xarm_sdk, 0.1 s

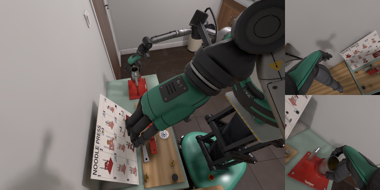R 530 -499 185, 0 -1 -100, 100 -4 0, 51, tips 15 13 124, 24 78 126, 6 79 126, -10 43 56, -22 42 51. L 512 155 562, 0 0 -100, -100 0 0, 96, tips 15 12 123, 21 -106 124, 4 -106 125, -13 -107 122, -28 -104 102. Base. Camera 553 306 837, -4 -66 -75, -98 17 -9
right.set_servo_cartesian([530.4, -498.7, 184.8, 180.0, 0.3, 87.8])
right.set_gripper_position(449)
right.move_thumb(15.1, 13.0, 124.4)
right.move_index(23.8, 78.4, 125.6)
right.move_middle(5.9, 79.2, 125.5)
right.move_ring(-10.4, 42.6, 55.7)
right.move_little(-22.0, 41.6, 51.0)
left.set_servo_cartesian([511.7, 154.9, 561.8, -180.0, 0.2, -90.0])
left.set_gripper_position(850)
left.move_thumb(15.1, 12.0, 123.1)
left.move_index(21.1, -105.7, 124.2)
left.move_middle(4.0, -106.2, 125.3)
left.move_ring(-12.5, -106.9, 121.5)
left.move_little(-28.1, -104.4, 102.2)
base.move(0.0, 0.0, 0.0)

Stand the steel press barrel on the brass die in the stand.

right.set_servo_cartesian([529.6, -498.5, 184.5, 180.1, 0.3, 87.8])
right.set_gripper_position(491)
right.move_thumb(14.9, 10.7, 124.5)
right.move_index(23.9, 81.3, 125.7)
right.move_middle(5.8, 82.2, 125.8)
right.move_ring(-10.2, 42.4, 55.6)
right.move_little(-21.5, 41.6, 50.9)
left.set_servo_cartesian([511.6, 154.8, 561.9, -180.0, 0.2, -90.0])
base.move(0.2, 0.2, 0.0)
